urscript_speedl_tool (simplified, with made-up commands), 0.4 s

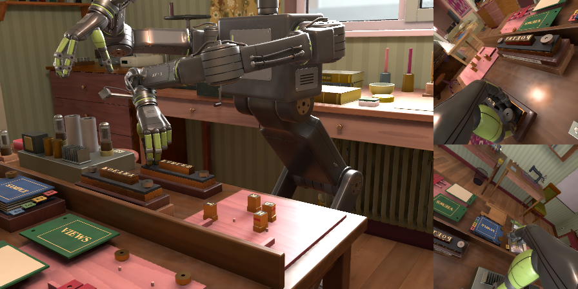R -316 86 1077, 0 100 0, -74 0 -67, 96, tips 15 -12 123, 21 106 124, 4 106 125, -13 107 122, -28 104 102. L -185 324 1113, 1 100 -1, -42 1 91, 26, tips 15 -26 125, 24 -67 126, 7 -66 125, -10 -40 66, -21 -39 60. Base. Camera 375, -1 25 97, 100 3 0

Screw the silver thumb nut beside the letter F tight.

right: speedl(in_tool([0.001, 0.000, 0.000, 0.00, 0.00, 0.00]), a=5)
right: rq_move(0)
right: set_thumb([0.000, 0.000, 0.000])
right: set_index([0.000, 0.000, 0.000])
right: set_middle([0.000, 0.000, 0.000])
right: set_ring([0.000, 0.000, 0.000])
right: set_little([0.000, 0.000, 0.000])
left: speedl(in_tool([-0.001, 0.001, 0.003, 0.00, -0.01, -0.25]), a=5)
left: rq_move(184)
left: set_thumb([0.000, 0.000, 0.000])
left: set_index([0.000, 0.000, 0.000])
left: set_middle([0.000, -0.004, 0.001])
left: set_ring([0.000, 0.000, 0.000])
left: set_little([0.000, 0.000, 0.000])
set_base([0.000, 0.000, 0.000])
